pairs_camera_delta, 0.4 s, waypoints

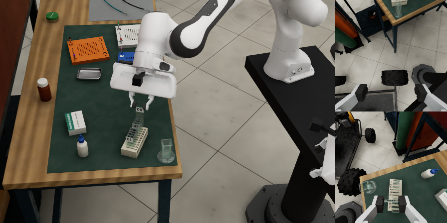R -84 -20 1320, -18 98 -1, -97 -18 14, 24. L 385 125 1118, -61 44 66, 37 -58 73, 80. Camera 1080, 3 -72 -69

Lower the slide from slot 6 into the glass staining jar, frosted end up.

R: position x=+72 y=+21 z=-8 rotation rx=+0.6 ry=-13.8 rz=-13.2 grip=-8 | L: position x=+0 y=+0 z=+0
